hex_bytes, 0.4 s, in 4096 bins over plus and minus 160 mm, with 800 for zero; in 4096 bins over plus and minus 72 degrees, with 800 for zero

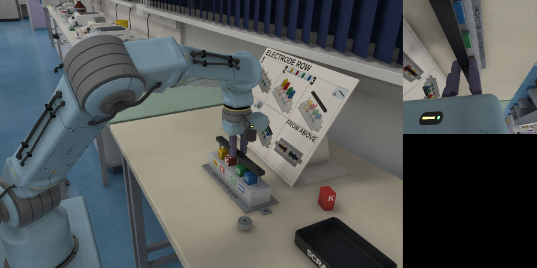R 80 388 724, 0 100 0, -91 0 -42, 17. Base. Camera 484, 0 43 90, 100 1 0

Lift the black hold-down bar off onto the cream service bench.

8049A867D800800800FFF800800800
